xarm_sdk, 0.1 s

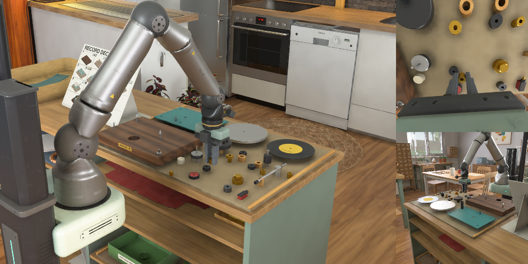R 492 -101 57, 0 0 -100, 0 -100 0, 17. Base. Camera -681 -1052 784, 70 60 -38, 66 -75 1
arm.set_servo_cartesian([492.0, -101.0, 57.5, 179.9, 0.2, -0.2])
arm.set_gripper_position(130)
base.move(0.0, 0.0, 0.0)

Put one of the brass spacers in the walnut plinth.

arm.set_servo_cartesian([500.1, -55.5, 75.5, 180.0, 0.2, -0.2])
arm.set_gripper_position(100)
base.move(0.0, 0.2, 0.0)
